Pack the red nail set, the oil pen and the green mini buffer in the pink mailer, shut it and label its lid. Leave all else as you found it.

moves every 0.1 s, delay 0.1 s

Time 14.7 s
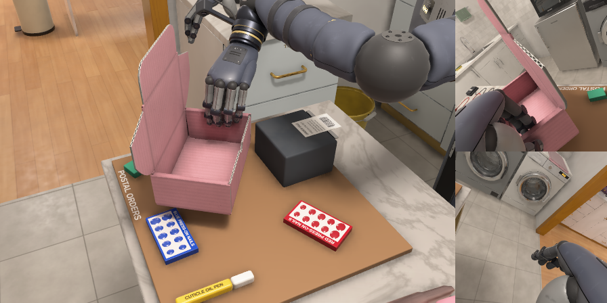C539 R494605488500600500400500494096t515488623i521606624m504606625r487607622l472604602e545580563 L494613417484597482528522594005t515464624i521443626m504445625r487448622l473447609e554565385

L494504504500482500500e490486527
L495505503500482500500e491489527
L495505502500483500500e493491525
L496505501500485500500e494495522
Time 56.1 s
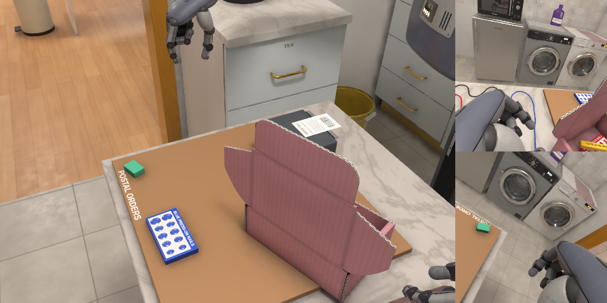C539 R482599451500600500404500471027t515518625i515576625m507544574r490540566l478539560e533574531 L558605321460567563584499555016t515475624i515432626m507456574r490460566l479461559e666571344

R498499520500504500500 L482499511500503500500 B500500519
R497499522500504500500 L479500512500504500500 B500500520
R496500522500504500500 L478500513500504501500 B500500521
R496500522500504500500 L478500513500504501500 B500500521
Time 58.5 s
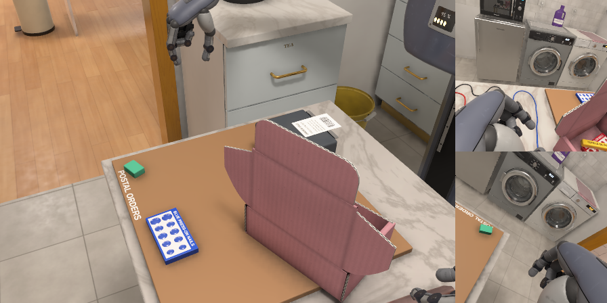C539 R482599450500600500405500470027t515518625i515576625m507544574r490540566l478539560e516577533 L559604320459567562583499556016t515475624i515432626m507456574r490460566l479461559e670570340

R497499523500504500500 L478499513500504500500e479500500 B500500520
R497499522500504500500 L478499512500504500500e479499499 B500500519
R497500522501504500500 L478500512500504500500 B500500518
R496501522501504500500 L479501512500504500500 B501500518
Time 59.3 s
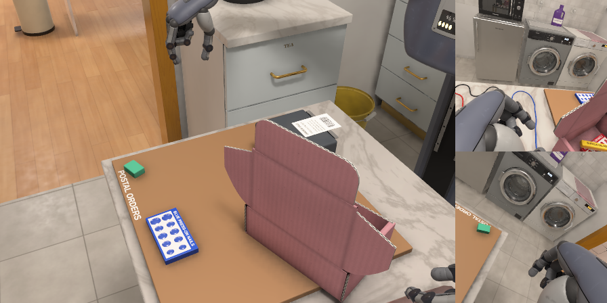C539 R482599451500600500404500471027t515518625i515576625m507544574r490540566l478539560e514576535 L558605321459567563583499555016t515475624i515432626m507456574r490460566l479461559e668571342

R498500517500503500500 L483500510500503500500 B500500512
R498500515500503500500 L484500509499503500500 B500500511
R498500514500503500500 L486500508499503500500 B500500510
R498500513 L488500507500502500500e488497500 B500500510
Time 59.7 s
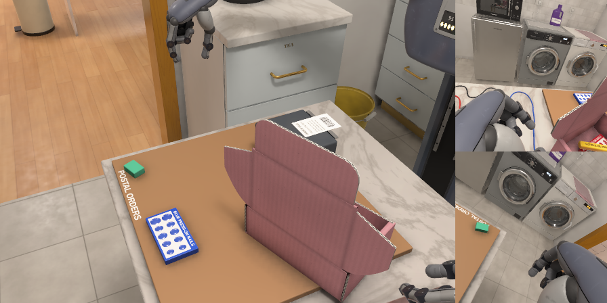C539 R482598452500600500404499472027t515518625i515576625m507544574r490540566l478539560e514575536 L557604322460567562584499554016t515475624i515432626m507456574r490460566l479461559e666571343

R499500511500502500500 L490500506 B500500508
R499500511 L490499506500502500500 B500500507
R499500510500502499500 L491500505 B500500505
R498500508 L492500504500501500500 B500500504
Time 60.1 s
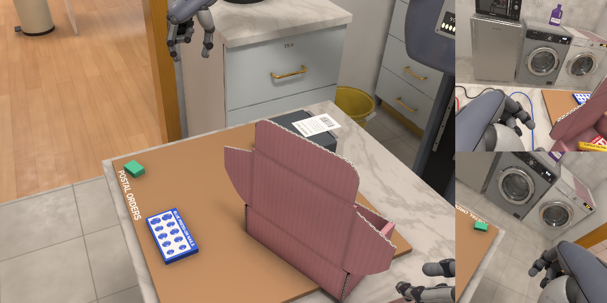C539 R482598453500600500404500472027t515518625i515576625m507544574r490540566l478539560e514575537 L556604322461567563584499554016t515475624i515432626m507456574r490460566l479461559e665570344

R499500506500501500500 L494499504500501500500 B500500503
R500499505 L496500503500501500500 B500500502
R500499504 L497500502
R499500503500501500500 L497500502
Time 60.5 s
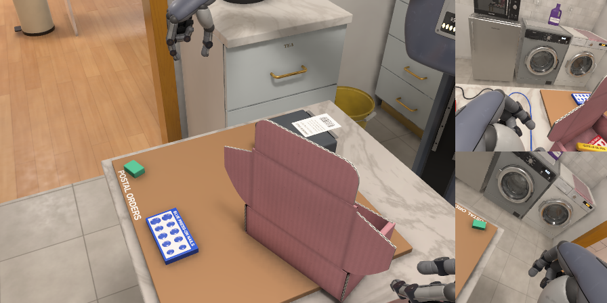C539 R482598455500600500404500473027t515518625i515576625m507544574r490540566l478539560e514575539 L555605323461567563585499553016t515475624i515432626m507456574r490460566l479461559e663571344

R499500503 L497500501500501500500
hold
hold
hold
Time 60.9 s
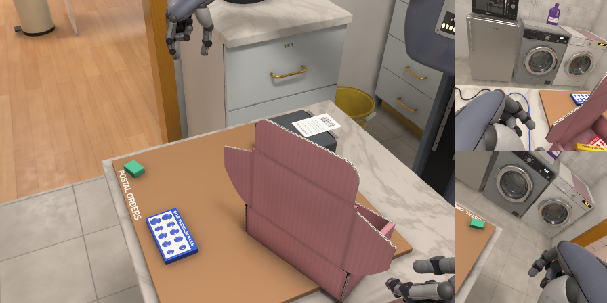C539 R481598456500600500404500473027t515518625i515576625m507544574r490540566l478539560e515574539 L554605323461567564585499553016t515475624i515432626m507456574r490460566l479461559e662571345

hold
R501500499
R502502498498500498500
R504504495497500496500
R506505493495500494500
R508506490493500492500
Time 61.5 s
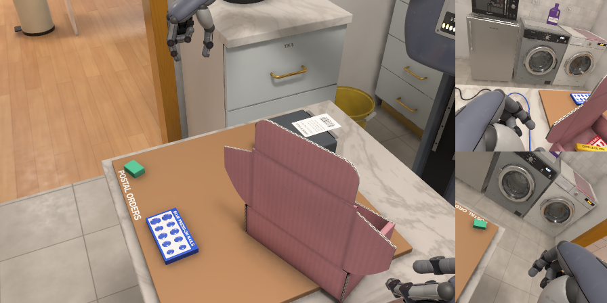C539 R482599454503600497404502473027t515518625i515576625m507544574r490540566l478539560e515575539 L554605323461567564585499553016t515475624i515432626m507456574r490460566l479461559e662571345

R510507488492501489500
R513507485491501487500
R515506483489502485500
R516505481487503483500
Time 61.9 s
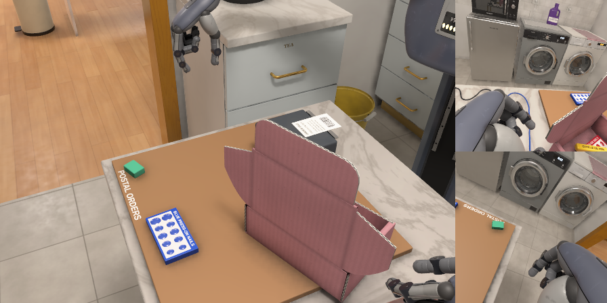C539 R488602449519597486405515473027t515518625i515576625m507544574r490540566l478539560e515576539 L554605323461567564585499553016t515475624i515432626m507456574r490460566l479461559e662571345

R518503480486504481500e500502499
R519500478485505478500e500501500
R519496477484506476500
R519492476483508473500
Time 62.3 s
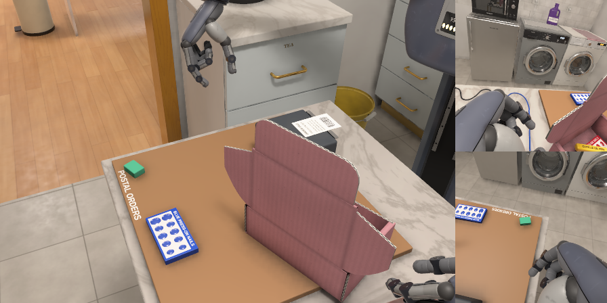C539 R497603439545582465411537474027t515518625i515576625m507544574r490540566l478539560e515577538 L554605323461567564585499553016t515475624i515432626m507456574r490460566l479461559e662571345

R517487476483510471500
R513482477482511469500e501504501
R508478477482512466500e501504501
R502474479482514463500e501507500
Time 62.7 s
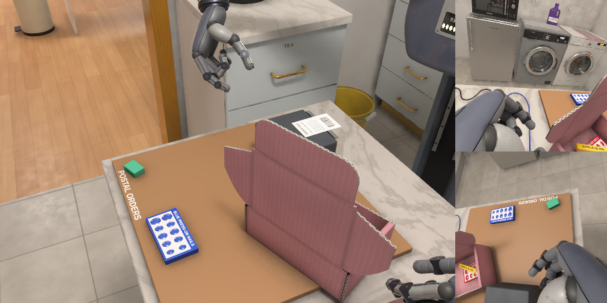C539 R505596427566544440430566472027t515518625i515576625m507544574r490540566l478539560e515580538 L554604323461567564585499553016t515475624i515432626m507456574r490460566l479461559e662571345

R495471481483516461500e501508500
R486469484483517459500e501507500
R477468488483518457500e501506500
R467470493484519455500e501508499
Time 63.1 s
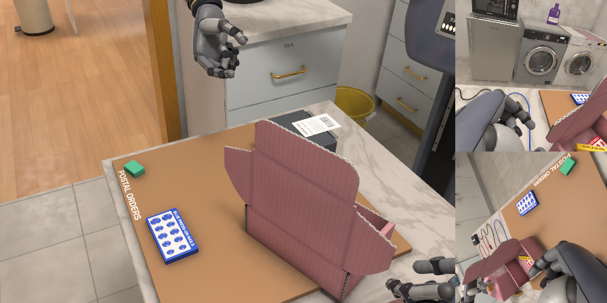C539 R503581417558486420471588464027t515518625i515576625m507544574r490540566l478539560e515583537 L554605323461567564585499553016t515475624i515432626m507456574r490460566l479461559e662571345

R458475498485519453500e502510500
R450482502485519451500e502509500
R443490508485520450500e502509500
R438499514485520450500e502507501
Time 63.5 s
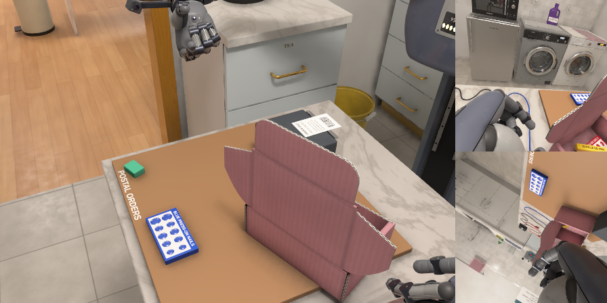C539 R482568416505443418522581445027t515518625i515576625m507544574r490540566l478539560e516586537 L554604323461567564585499553016t515475624i515432626m507456574r490460566l479461559e662571345

R437510519485519449500e502508500
R438521523485519448500e502509500
R441530523484519447500e502512497
R450534508482518446500e498514485
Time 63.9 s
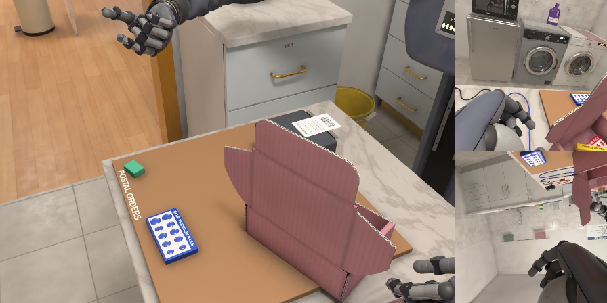C539 R451572424437451439549535420027t515518625i515576625m507544574r490540566l478539560e516590537 L554605323461567564585499553016t515475624i515432626m507456574r490460566l479461559e662571345

R468529481481515448500
R488523457483511452500
R502518448485508455500e491513450
R509513450487508459500e494508452
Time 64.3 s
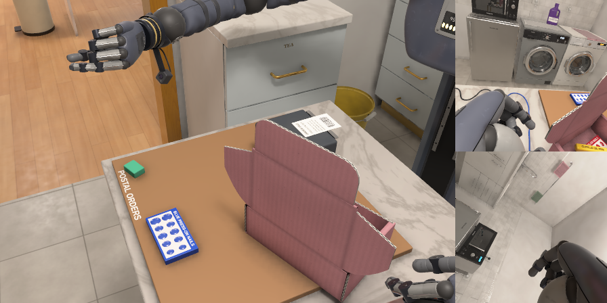C539 R435588419407505464534477409027t515518625i515576625m507544574r490540566l478539560e514596525 L553604324462567563585499553016t515475624i515432626m507456574r490460566l479461559e662571345

R511507458490508463500e496504454 L500499501
R514504464492508466500e498501457
R519503466494507467500e500498460
R524503468496506469500
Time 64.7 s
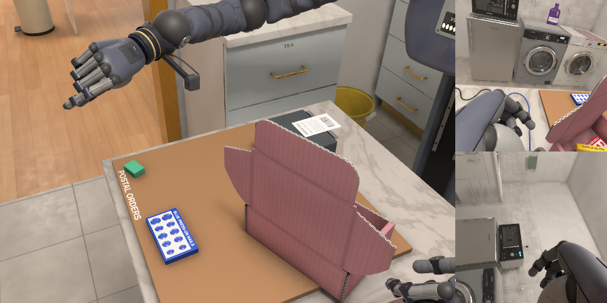C539 R440595400421553471500452412027t515518625i515576625m507544574r490540566l478539560e513598505 L553604324461567563585499553016t515475624i515432626m507456574r490460566l479461559e662571345

R527503471497505471500
R526503478499505472500
R520506490501506473500
R509512505502508475500e502498485
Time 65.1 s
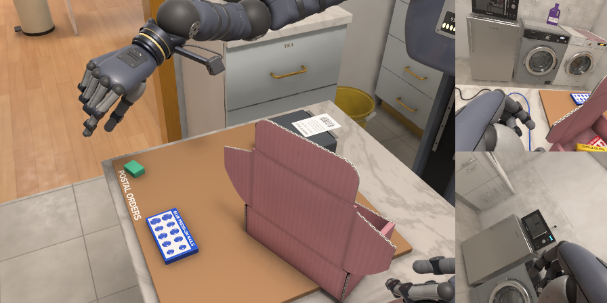C539 R452598388451583474470455416027t515518625i515576625m507544574r490540566l478539560e514596490 L553605323461567564585499553016t515475624i515432626m507456574r490460566l479461559e662571345

R498518518503509476500e503502493
R493521527503510477500e501502499
R493520529503510479500e500501503
R495519527503509482500e499501503
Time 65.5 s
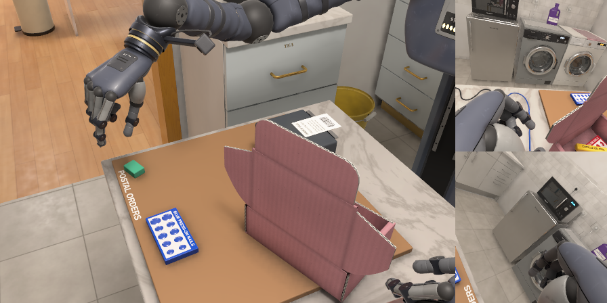C539 R455606395482597482445475420027t515518625i515576625m507544574r490540566l478539560e514596486 L553605323461567564585499553016t515475624i515432626m507456574r490460566l479461559e662571345

R497516523503507484500e500501502
R499512519502506487500e500501502
R500509515502504490500e500500502
R500507511502503493500e500500501
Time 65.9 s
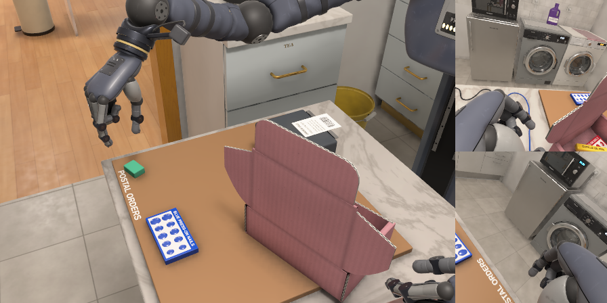C539 R454613405505599486432493427027t515518625i515576625m507544574r490540566l478539560e514597487 L553605323461567564585499553016t515475624i515432626m507456574r490460566l479461559e662571345

R501504506501502495500
R501501503
hold
hold
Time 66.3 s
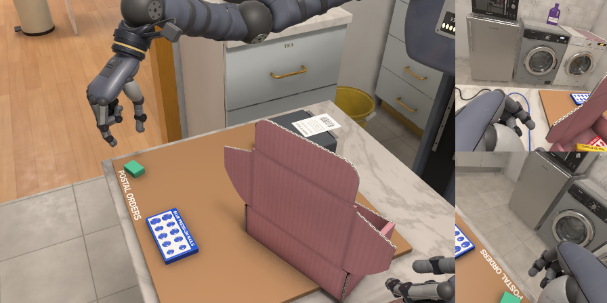C539 R455615408513598488430500429027t515518625i515576625m507544574r490540566l478539560e514597488 L553605323461567564585499553016t515475624i515432626m507456574r490460566l479461559e662571345

R500501500t500502500i500499500
R500508500i500498500
R500516499
R500524499
R501530499i500499500
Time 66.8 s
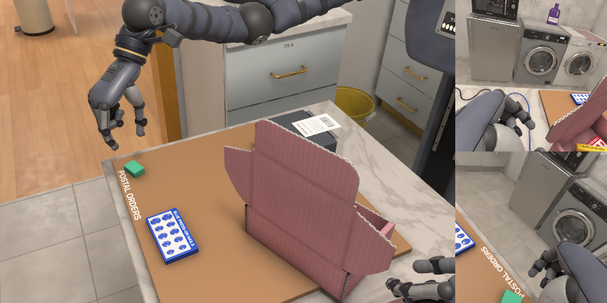C539 R455619408512598488430500429025t515519625i515575625m507544574r490540566l478539560e515598488 L553605323461567564585499553016t515475624i515432626m507456574r490460566l479461559e662571345

R501530499
R501526499
R501520500
R501514500
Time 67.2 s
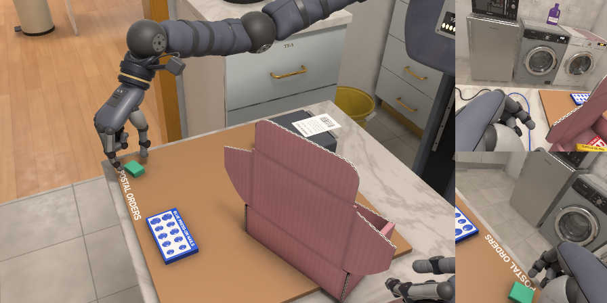C539 R455631408513598488430500429025t515519625i515574625m507544574r490540566l478539560e517604489 L553605323461567564585499553016t515475624i515432626m507456574r490460566l479461559e662571345

R501507500
hold
hold
Rt500505500i500496500
Rt500508500i500492500
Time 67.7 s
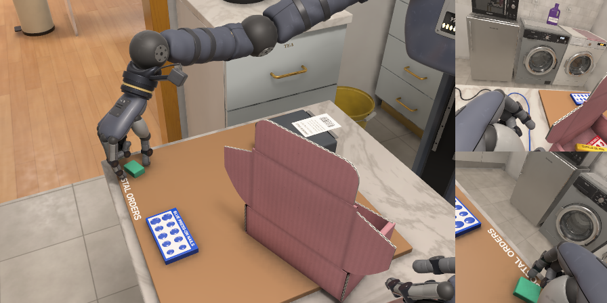C539 R455635408512598488430500429025t515519625i515574625m507544574r490540566l478539560e518606489 L553605323461567564585499553016t515475624i515432626m507456574r490460566l479461559e662571345

Rt500506499i500495499m500500499l501500499
Ri500497500m500499500l501500500
Rt500502500i500497500
Rt500504499i500496499m499500500
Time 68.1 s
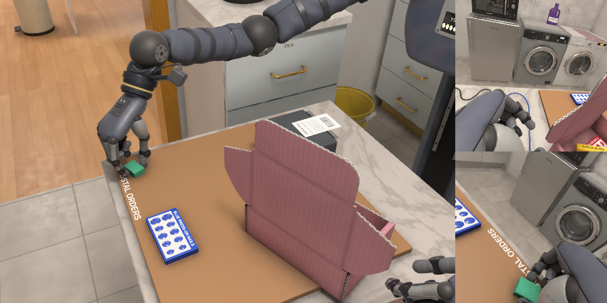C539 R455635408512598488430500429014t516526624i515568625m507544574r490540566l479539559e518606489 L553605323461567564585499553016t515475624i515432626m507456574r490460566l479461559e662571345

R500500500t500501500i500497500
Rt500501500
Rt500505499i501495499m500500499r500501499l500500499
Rt500509498i501490497m501500497r500500497l500500497
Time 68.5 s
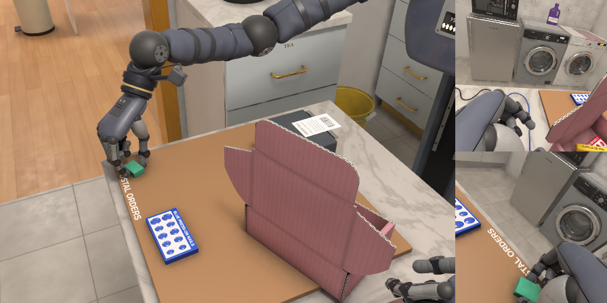C539 R455635408512598488430500429012t516527624i515566625m506544574r490540566l479539560e518606489 L553605323461567564585499553016t515475624i515432626m507456574r490460566l479461559e662571345

R501498500t500510497i501489497
R503489499t501510497m500500497r500500497l501500497
R509480498500499500500m500500497r500500497l501501497
R524479494500498499500m500500497
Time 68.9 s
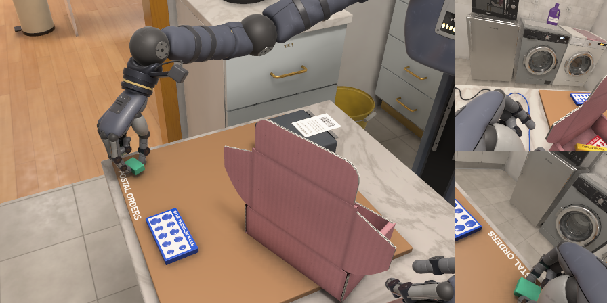C539 R456632408512598488430500428009t515530623i515563625m506544570r490540562l479539556e518605489 L553605323462567564585499553016t515475624i515432626m507456574r490460566l479461559e662571345

R540483490499498498500t501509498m500500497r500500497l500500498
R548486488499497497500m500500497r500501497l500500498
R550487487499496497500
R550488486499496497500i502491497m500500497r500501498l500501498
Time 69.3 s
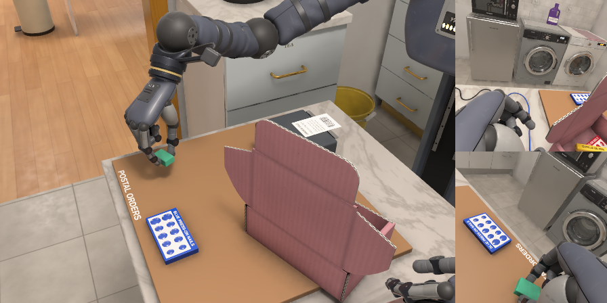C539 R474624403515598487433501426008t516530623i515563625m507544567r490540559l479540553e519608491 L553605323461567564585499553016t515475624i515432626m507456574r490460566l479461559e662571345

R550488486499497496500
R550488486499497496500
R550487484499497497500t501509498i501491498m500501498r499501499l500501499
R548487480499497498500
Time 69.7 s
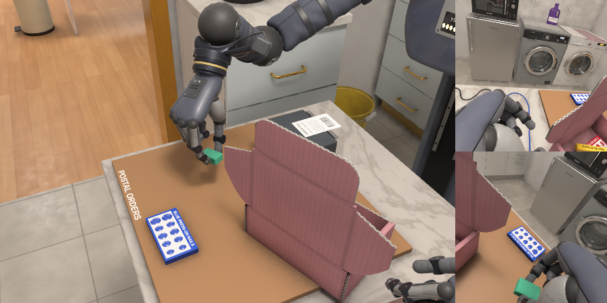C539 R496619397520597486437502423008t516530623i516562624m507544564r490541557l479541552e521612490 L553605323462567564585499553016t515475624i515432626m507456574r490460566l479461559e662571345

R546488476499498499500e506500479
R543489470499499500500r500501499e507497474
R541489466499500501500
R538490463500501503500
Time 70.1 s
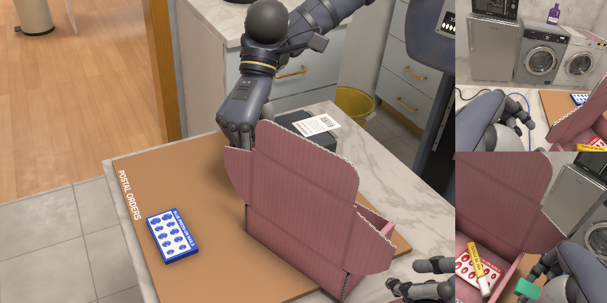C539 R517614386521597486438502421008t516530624i516562625m507545563r490542556l478542551e524613481 L553604323461567564585499553016t515475624i515432626m507456574r490460566l479461559e662571345

R535491460500502503500
R535493459500503503500e509482465
R534498459500504503500e510480466
R531504462501504503500
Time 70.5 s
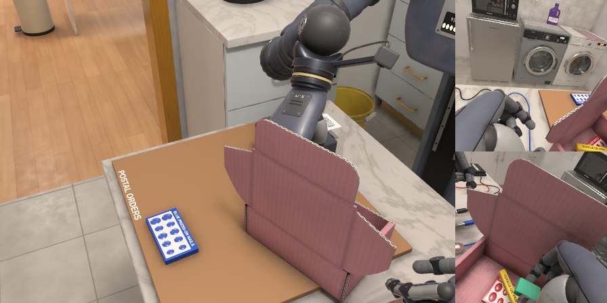C539 R533611368516598485436499424008t516530624i516562625m507545563r490542556l478542551e530608464 L553605323461567564585499553016t515475624i515432626m507456574r490460566l479461559e662571345

R530510466502504502500
R523511475502504501500
R515509484502503501500
R506505493
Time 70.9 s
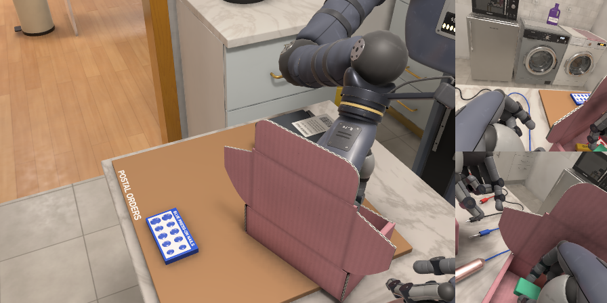C539 R544615355512598488431500428008t516530624i516562625m507545563r490542556l478542551e539604451 L554605323461567564585499553016t515475624i515432626m507456574r490460566l479461559e662571345

R501501498
hold
hold
R500508501
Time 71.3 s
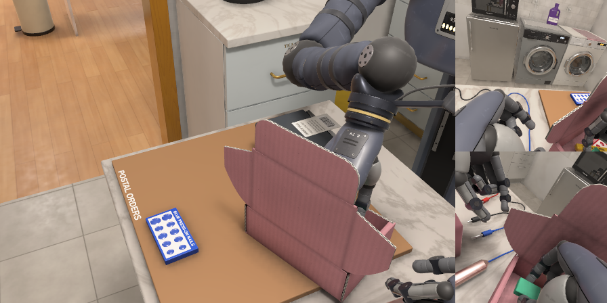C539 R545615354512599488431500428008t516530624i516562625m507545563r490542556l478542551e541603449 L553604323461567564585499553016t515475624i515432626m507456574r490460566l479461559e662571345

R500517501
R500525500
R500530500
R500529500
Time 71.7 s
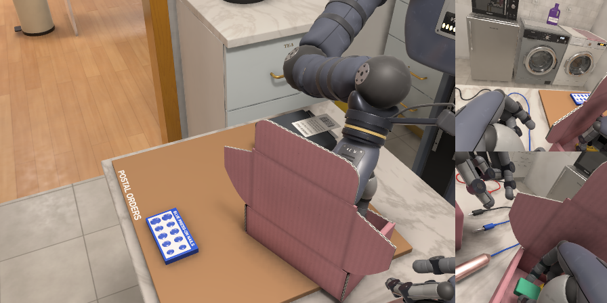C539 R545624354512599488431500428008t516531624i516562625m507545563r490542556l478542551e541607451 L553605323461567564585499553016t515475624i515432626m507456574r490460566l479461559e662571345

R500524500
R500518501
R500512501
hold
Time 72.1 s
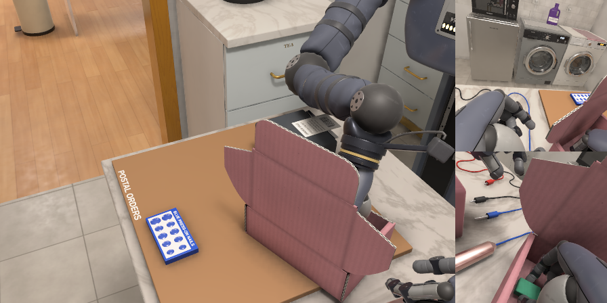C539 R545634354512599488431500428008t516531624i516562625m507545563r490542556l478542551e543612453 L553605323461567564585499553016t515475624i515432626m507456574r490460566l479461559e662571345

R500501500
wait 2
R500499500t501504499i501496499
R500498500t500501500i500499500
Rt500498500i500502500
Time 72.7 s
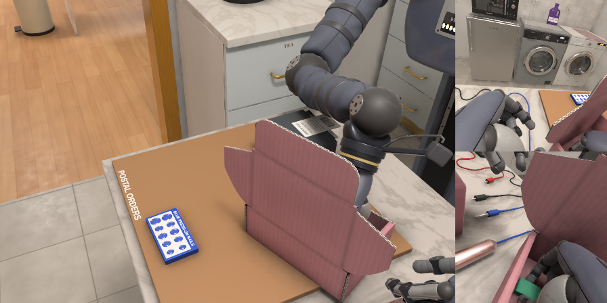C539 R545634354512599488431500428009t516530624i516563625m507545563r490542556l478542551e543613454 L553605323461567564585499553016t515475624i515432626m507456574r490460566l479461559e662571345

R500496500t500497500i500503500
R500488500t500496500i500503500
R500478501500500499500t500496500i500505500m500499503r500499502l500499501e494488496
R499465504499500496500m500499507r500497503l501497503
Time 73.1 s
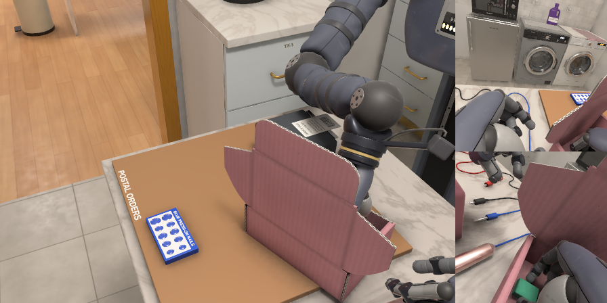C539 R545631354512599488431500428014t516526624i516566625m507545563r490542556l478542551e543612453 L553605323461567564585499553016t515475624i515432626m507456574r490460566l479461559e662571345

R498456507498499493500i499503500m500499508r500499506l501498505
R496456511497499488500t499498500m500499507r500499504
R495460514495499484500m500500505r500500503l500500503e485488508
R495463515494499483500m500500502r500500502e478484513
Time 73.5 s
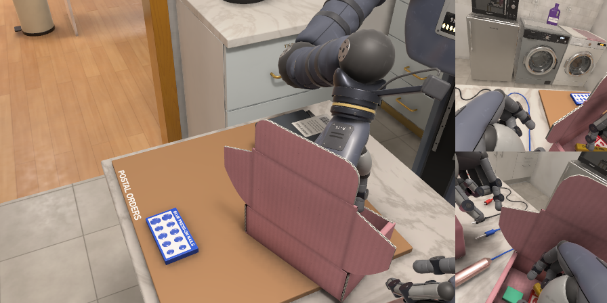C539 R545612357526595484432507427018t515524624i515570625m507543572r490540562l479539556e539606452 L554604323461567564585499553016t515475624i515432626m507456574r490460566l479461559e662571345

R494465515495498483500m499501502r500500502l500500502e476482516
R495466515495498482500r500500502e478482516
R495464515494499482500r500500502l500500502e483487514
R492463516494499482500r500500502e489493511
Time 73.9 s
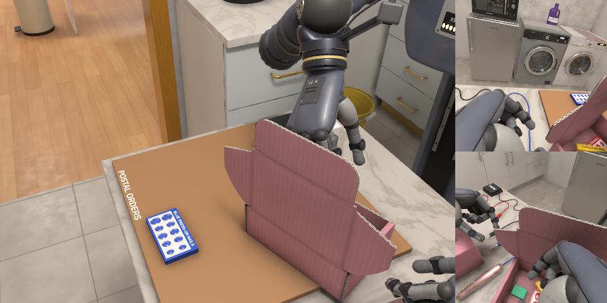C539 R543596364551583478437518425019t515523624i515570625m506544574r490540564l478539558e529598459 L553604323461567564585499553016t515475624i515432626m507456574r490460566l479461559e662571345

R488463517494498483500r500500502
R479463518494498487500l501500501
R470466518495498491500
R460473517496499498500
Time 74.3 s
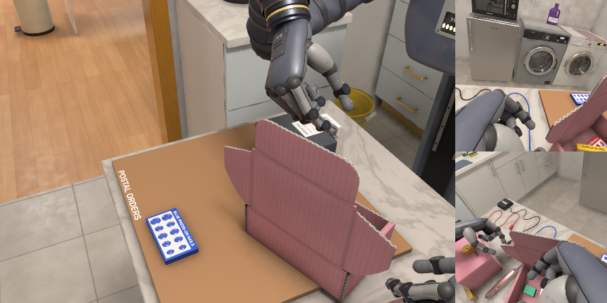C539 R536579371568568472443525421019t515523624i515570625m506544574r490540566l479539559e524595463 L553605323461567564585499553016t515475624i515432626m507456574r490460566l479461559e662571345

R454481514497499505500
R451491512498499510500
R451500510498499512500
R453512508497499511500
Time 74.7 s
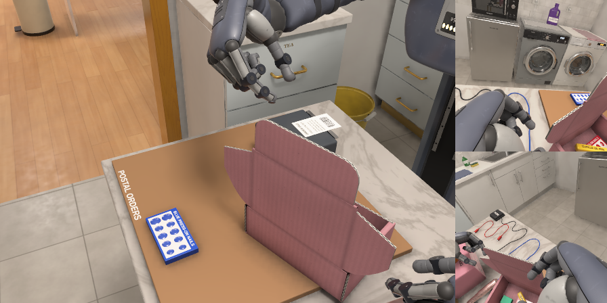C539 R516572377563572470443516419019t515523624i515570625m506544574r490540566l479539560e519588468 L553605323461567564585499553016t515475624i515432626m507456574r490460566l479461559e662571345

R457524507495499509500
R467538506494498504500
R477547504493497500500
R487549501493496497500
